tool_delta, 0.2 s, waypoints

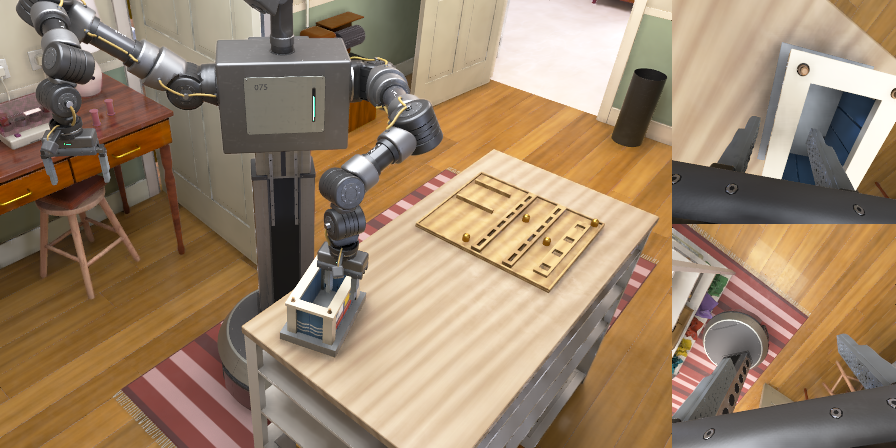R -588 804 1210, 0 100 0, -99 0 -13, 110. L 44 1002 1049, 0 100 0, -93 0 37, 51. Base. Camera 1141, 2 61 79, 100 -3 0

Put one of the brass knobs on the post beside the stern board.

R499500500 L473488471500500500480 B500500500
